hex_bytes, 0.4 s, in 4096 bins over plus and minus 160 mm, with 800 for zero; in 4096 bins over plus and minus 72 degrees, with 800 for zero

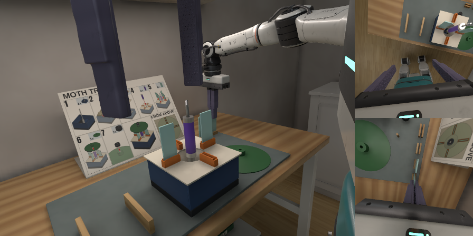R 120 268 833, -3 100 4, -63 -5 78, 3. L -19 36 228, 0 100 0, 52 0 85, 128. Camera 364, -3 30 95, 100 10 0

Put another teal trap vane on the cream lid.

87873155C8057F489DFFF800800800800800800000
